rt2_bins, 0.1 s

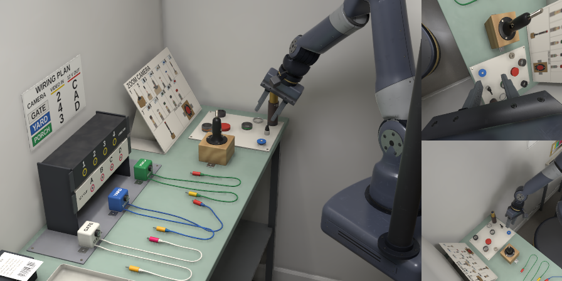R 522 30 113, 36 25 -90, 74 50 44, 44. Camera -671 1115 912, 70 -52 -49, -60 -80 0

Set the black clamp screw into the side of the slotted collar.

0 130 121 126 147 133 97 154
